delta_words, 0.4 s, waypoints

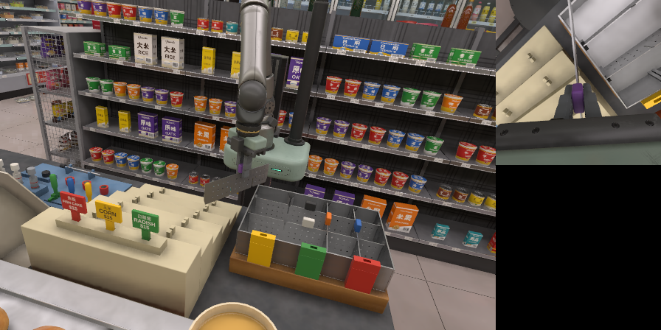R 30 398 774, 0 100 0, 68 0 -73, 14. Base. Camera 548, 5 43 90, 99 -11 0

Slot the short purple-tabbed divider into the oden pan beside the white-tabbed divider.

R right 86 up 14 near 29 ccw 25 close 14 B500500500
